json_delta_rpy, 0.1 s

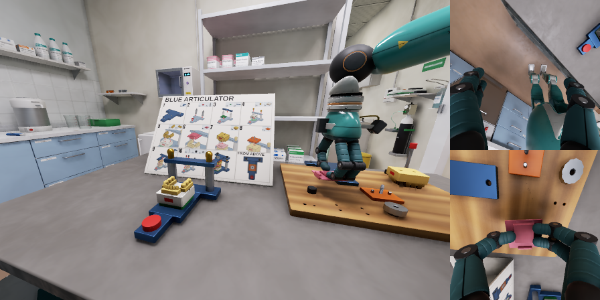R 392 -401 60, 0 0 -100, -86 50 0, 24, tips 0 -22 130, 12 19 130, -12 19 131. L 397 227 232, 0 0 -100, 0 -100 0, 126, tips 0 75 145, 12 -74 147, -12 -74 147. Base. Head -24 14. Camera 192 -38 207, 88 -39 -25, -41 -91 0

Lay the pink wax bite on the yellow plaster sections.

{"right": {"position": {"x": 6.3, "y": 20.4, "z": 6.2}, "rotation": {"roll": 0.0, "pitch": -0.2, "yaw": 4.8}, "grip": 0.07}}
